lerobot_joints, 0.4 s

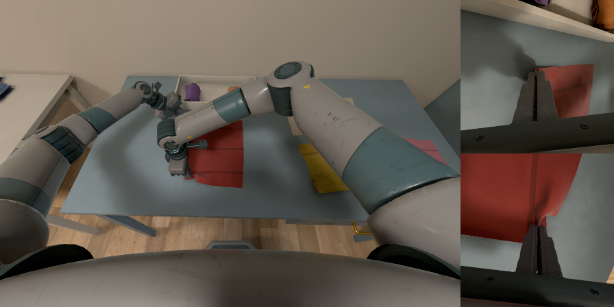R joints 79 -9 -113 89 -102 69 -167, 447 170 838, 0 0 -100, -100 1 0, 3. L joints 55 34 -67 63 102 -56 -157, 736 175 841, 16 -65 -75, 17 -73 67, 2. Torso joints 805. Base. Head 0 58. Camera 126 3 1515, 53 0 -85, 0 -100 0
{"right_j1.pos": 78.8, "right_j2.pos": -9.0, "right_j3.pos": -113.1, "right_j4.pos": 89.0, "right_j5.pos": -101.8, "right_j6.pos": 68.9, "right_j7.pos": -167.0, "right_grip.pos": 2, "left_j1.pos": 55.2, "left_j2.pos": 34.1, "left_j3.pos": -67.1, "left_j4.pos": 62.7, "left_j5.pos": 102.2, "left_j6.pos": -55.9, "left_j7.pos": -156.7, "left_grip.pos": 2, "t1.pos": 804.6, "forward.pos": 0.0, "left.pos": 0.0, "turn_left.pos": 0.0, "pan.pos": 0.0, "tilt.pos": 58.0}

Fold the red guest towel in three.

{"right_j1.pos": 78.8, "right_j2.pos": -9.2, "right_j3.pos": -113.2, "right_j4.pos": 89.9, "right_j5.pos": -102.2, "right_j6.pos": 69.0, "right_j7.pos": -165.9, "right_grip.pos": 13, "left_j1.pos": 55.1, "left_j2.pos": 34.1, "left_j3.pos": -67.1, "left_j4.pos": 62.8, "left_j5.pos": 102.2, "left_j6.pos": -55.8, "left_j7.pos": -156.7, "left_grip.pos": 4, "t1.pos": 804.6, "forward.pos": -0.1, "left.pos": 0.0, "turn_left.pos": 0.0, "pan.pos": 0.1, "tilt.pos": 57.9}
